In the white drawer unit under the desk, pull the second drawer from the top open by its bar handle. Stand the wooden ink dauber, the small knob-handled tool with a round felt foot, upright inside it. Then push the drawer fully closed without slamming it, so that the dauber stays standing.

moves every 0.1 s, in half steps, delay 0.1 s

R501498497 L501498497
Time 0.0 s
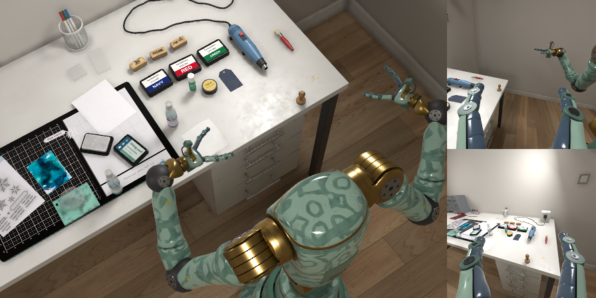C562 R588807464422507562562497578083t500451596i500549597e614845389 L485807421580507559559488420083t500550596i500451597e462844347

R501500497 L501500497
R499506498e500506500 L499506498e497506499
R499514498e502514499 L499514498e496512499
R499520498e502520499 L499520498e496520499
R501524497e502526499 L501526497e496526499
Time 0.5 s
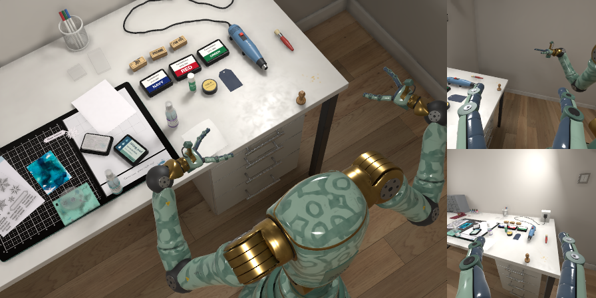C562 R588810464422507562562497578083t500451596i500549597e615848389 L485810421581507559559488420083t500550596i500451597e462846347

R501532497e500532500 L501532497e496532499
R499538498e500538500 L501538497e496538499
R499544498e497542499 L499544498e497542497
R501550497e496544495 L499550498e499544496
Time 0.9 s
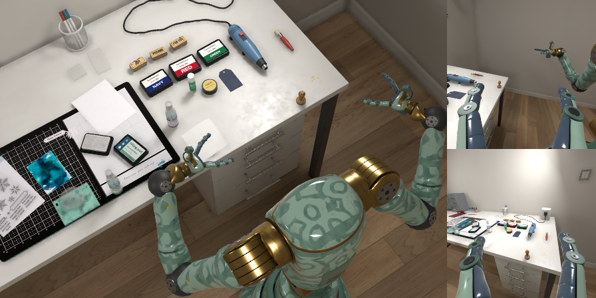C562 R588818464422507562562497578083t500450596i500549597e614856388 L485818421580507559559488420083t500550596i500451597e461854346

R501550497e496544495 L499550498e501546496
R499542498e498542501 L501544497e497544499
R499540498e499540503 L501542497e496542499
R501540497e500540500 L499540498e496542501
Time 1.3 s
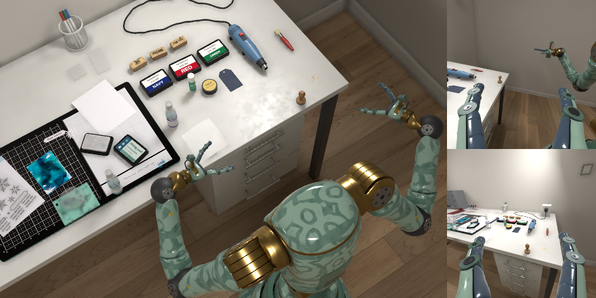C562 R588828464422507562562497578083t500450596i500549597e614865388 L485828421580507559559488420083t500550596i500451597e461864346

R501540497e500540500 L499540498e496542501
R499542498e498540501 L501542497e496542501
R499540498e499540503 L501540497e496542501
R501540497e499540503 L499540498e496542501
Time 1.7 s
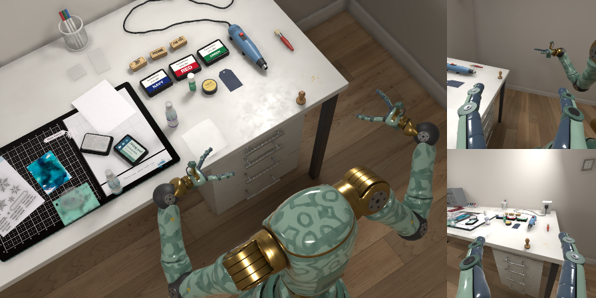C562 R588837464422507562562498578083t500450596i500549597e613874388 L485837421580507559559488420083t500550596i500451597e460873346

R501538497e501540502 L499540498e496542501
R499542498e498540501 L501542497e496544501
R499540498e499540503 L501540497e496544501
R501542497e498540501 L499542498e496544501
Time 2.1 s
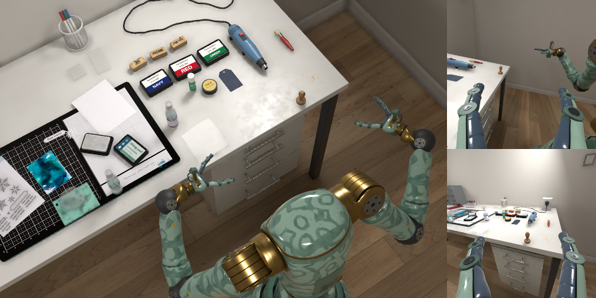C562 R588846464422507562562497578083t500450596i500549597e613883387 L485846421580507559559488420083t500550596i500451597e459882346

R501542497e498540501 L499540498e496544501
R501540497e499540503 L501540497499500498500e496544501
R499542498e499540503 L501542497e496544501
R500542500e499540503 L499542498500500500500e497544503
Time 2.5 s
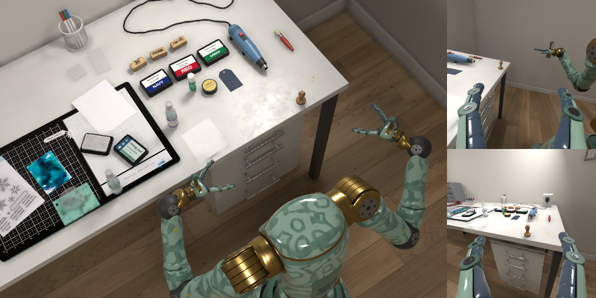C562 R588855464422507562562497578083t500450596i500549597e612892387 L485856421581507559559487420083t500550596i500451597e458892346

R502542499499500498500e496540501 L500542500e497544503
R501542497e496540501 L502542499e496542501
R499540498e498540501 L501540497e496542501
R499538498e498540501 L499538498e494542502
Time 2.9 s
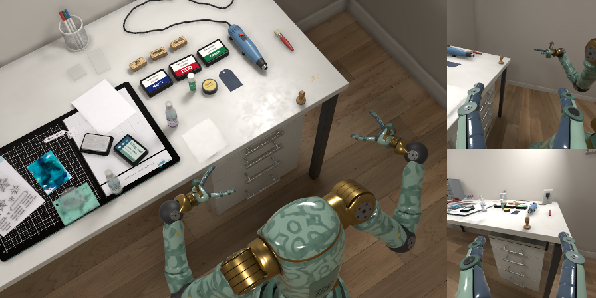C562 R588865464422508562562497578083t500450596i500549597e612900387 L485865421580507559559487421083t500550596i500451597e458901346

R499540498e496540501 L499540498e496542501
R501540497e496540499 L501540497e496542501
R501540497e497540499 L501542497e498544501
R499538498e498538501 L499538498e495544504
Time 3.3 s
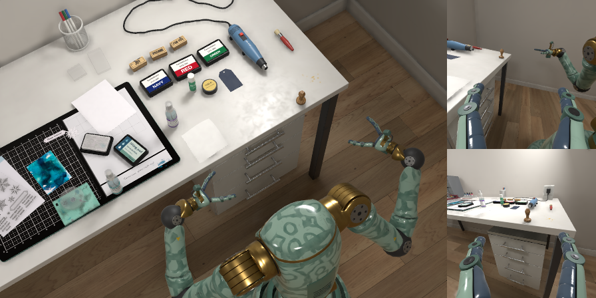C562 R588874464422508562562497578083t500450596i500549597e611909387 L485874421581507559559487420083t500550596i500451597e457910346

R499538498e498540501 L499538498e495544504
R501542497e496542499 L501542497e496544501
R501542497e496542499 L501542497e496544501
R500542500e496540501 L502542499e496544501
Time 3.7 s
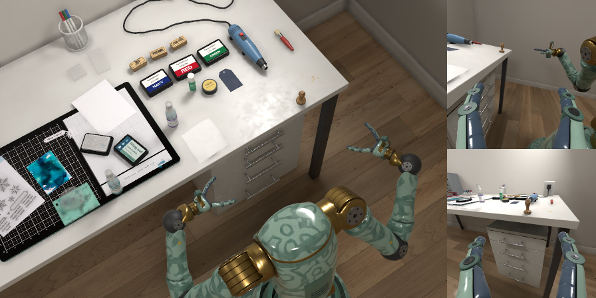C562 R588883464422508562562497578083t500450596i500549597e610918387 L485883421581507559559487420083t500550596i500451597e456920346

R500540500e496540501 L502542499e497544503
R501540497e496540499 L499540498e497544503
R501540497e496540499 L499538498e496544501
R501538497e496538499 L501538497e494542502
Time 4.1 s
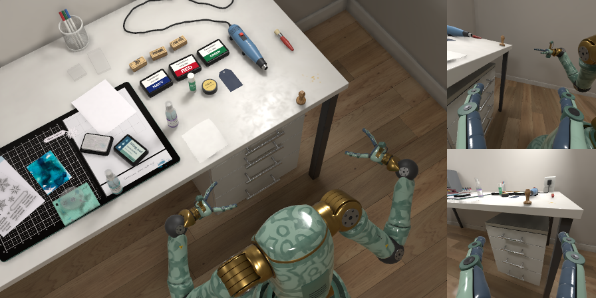C562 R588892464422508562562497578083t500450596i500549597e609926387 L485892421581507559559487421083t500550596i500451597e455929346

R501540497e496538499 L501540497e496542501
R501538497501500502500e496538499 L501538497e495542504
R499532498e499536503 L501532497e492542507
R500526500e502534506 L501526497e488538508
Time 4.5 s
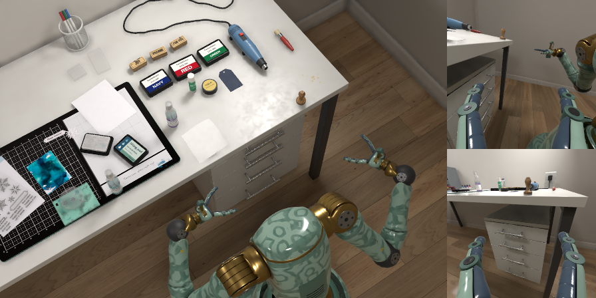C562 R588900463422507562562498578083t500450596i500549597e608934387 L485900421581507559559487420083t500550596i500451597e454938347

R501520497e501524504 L499520498e493528505
R501512497e498514501 L501512497e497516503
R501506497 L501506497
L500502500501500502500
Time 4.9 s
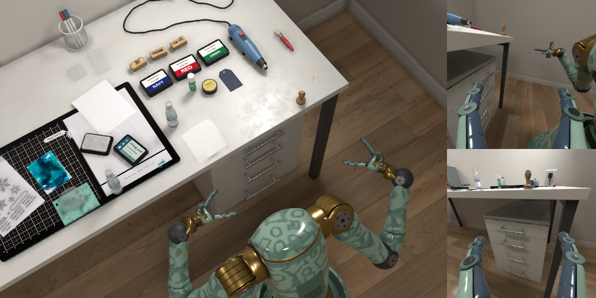C562 R588904463422507562562498578083t500450596i500549597e609938387 L485904421581507559559487420083t500550596i500451597e453942348

hold
hold
L501500497
L501500497
hold
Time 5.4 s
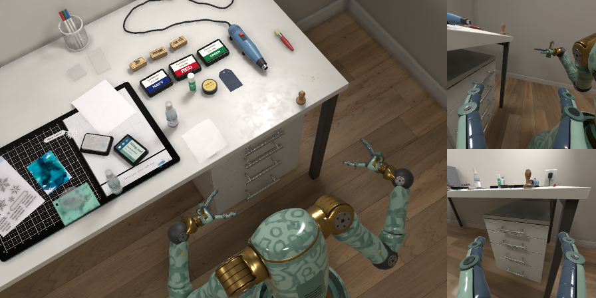C562 R588904463422507562562498578083t500450596i500549597e608938387 L485904421580508559559488420083t500550596i500451597e453942348

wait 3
R500500500502500499500t500501500i500499500 L501496497t500499500i500501500
R491510505504498494500t500509500i500488500 L502480487497504497500t500490500i500512500
R481524513507498489500t500512500 L506458475494510496500t500488500i500512500
R469540522511496483500t500511499i500490499 L511434466492514494500t500489500i500511500
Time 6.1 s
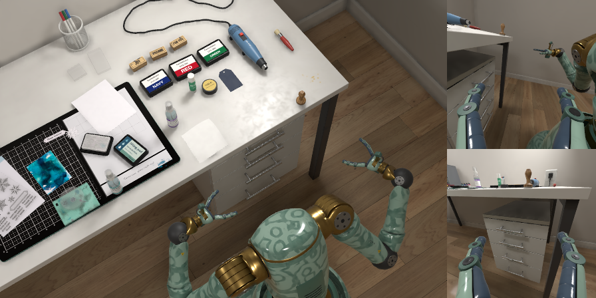C562 R587906464422508562562494579075t500456597i500542598e608939388 L485901419582507557558486419075t500544597i500458597e450940348

R461552527513494478500t500508499i500490499 L519416464487518494500t500492500i500510500
R455556529515492476500t500506500i500489500 L528406466485518495500t500494500i500511500
R453558529515494476500t500505500i500488500 L537404474487516494500t500495500i500505500
R451558528515494476500t500505500i500489500 L548406485488514496500t500495500i500504500
